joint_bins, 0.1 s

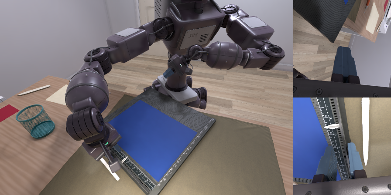R joints 52 82 -23 65 93 -96 -31, 647 -625 48, -8 19 -98, 41 -89 -21, 22. L joints 97 14 -74 116 51 -47 104, 366 -280 99, -14 -81 -57, -34 -51 79, 0. Torso joints 142. Camera 949 -585 491, -74 24 -63, 36 93 -7

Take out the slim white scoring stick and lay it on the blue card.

129 129 127 128 121 133 128 59 128 128 128 128 128 128 128 0 128
